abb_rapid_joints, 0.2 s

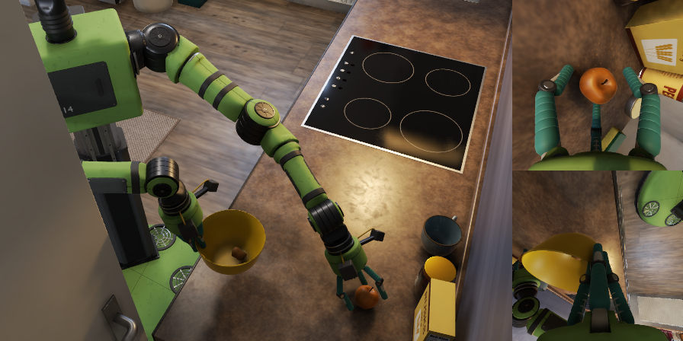R joints 92 -8 -99 68 -87 70 -75, 482 163 134, 10 20 -97, -46 -86 -22, 7. L joints 64 38 -67 34 54 -43 -47, 688 501 28, 53 29 -80, 60 54 60, 81. Torso joints 836. Camera 1130 57 1095, -63 24 -74, 36 93 0
T_ROB_R: MoveAbsJ [92.4,-8.2,-99.2,68.2,-87.3,69.5,-75.0], vmax, fine, tool0;
T_ROB_R: g_MoveTo 6.8;
T_ROB_L: MoveAbsJ [63.8,38.2,-67.1,33.9,54.4,-42.8,-47.2], vmax, fine, tool0;
T_ROB_L: g_MoveTo 81.0;
Set_torso [836.2];

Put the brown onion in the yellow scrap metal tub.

T_ROB_R: MoveAbsJ [92.2,-8.7,-99.1,67.1,-87.1,69.5,-75.6], vmax, fine, tool0;
T_ROB_R: g_MoveTo 0.0;
T_ROB_L: MoveAbsJ [64.2,35.8,-66.5,28.7,55.9,-40.9,-50.7], vmax, fine, tool0;
T_ROB_L: g_MoveTo 80.2;
